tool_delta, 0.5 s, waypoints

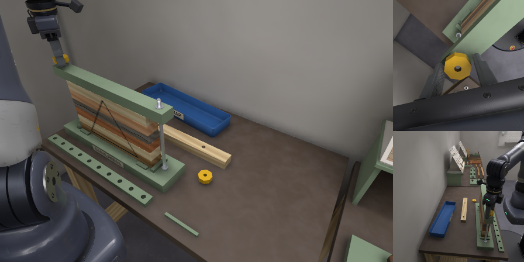R -392 294 700, 1 100 1, 44 0 -90, 48. Base. Camera 1363, 1 62 78, 100 -2 0

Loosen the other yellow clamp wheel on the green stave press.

R500499500499500627500 B500500500
